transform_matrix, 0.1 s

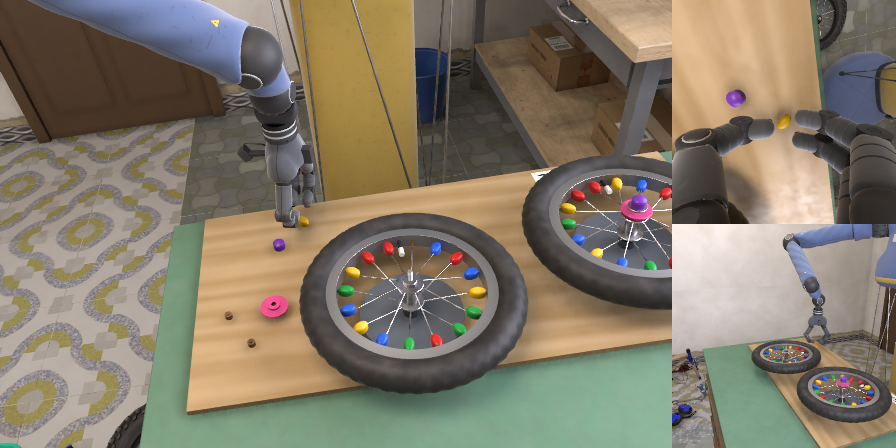R 479 -277 45, 0 1 -100, -92 39 0, 22, tips 0 -23 158, 15 21 160, -15 21 160. Camera 1359 -313 789, -74 9 -67, 22 97 -11
matrix: -0.394 -0.919 0.002 0.479 -0.919 0.394 0.006 -0.277 -0.006 0.000 -1.000 0.045; gripper: 0.022; thumb: 0.000 -0.023 0.158; index: 0.015 0.021 0.160; middle: -0.015 0.021 0.160

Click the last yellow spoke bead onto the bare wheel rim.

matrix: -0.394 -0.919 0.003 0.479 -0.919 0.394 0.006 -0.278 -0.006 0.000 -1.000 0.040; thumb: 0.000 -0.024 0.158; index: 0.015 0.022 0.160; middle: -0.015 0.021 0.159
